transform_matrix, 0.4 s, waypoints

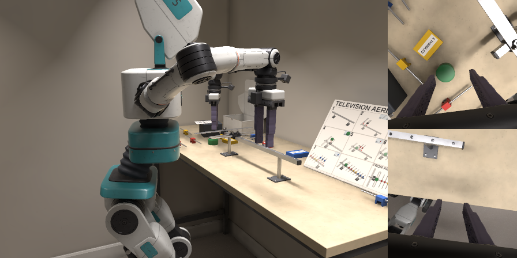R 400 -299 181, 0 0 -100, 35 -94 0, 46. L 321 354 101, 0 -1 -100, -20 -98 1, 74. Base. Camera 119 -1351 452, 5 98 -21, 100 -6 -1
right matrix: 0.937 0.351 -0.003 0.400 0.351 -0.937 0.004 -0.299 -0.001 -0.005 -1.000 0.181; gripper: 0.046
left matrix: 0.980 -0.200 0.002 0.321 -0.200 -0.980 -0.010 0.354 0.004 0.009 -1.000 0.101; gripper: 0.074
base: 0.000 0.000 0.000

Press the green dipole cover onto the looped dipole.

right matrix: 0.937 0.351 -0.003 0.400 0.351 -0.937 0.003 -0.300 -0.002 -0.003 -1.000 0.181
left matrix: 0.977 -0.213 0.001 0.314 -0.213 -0.977 -0.001 0.376 0.001 0.001 -1.000 0.065
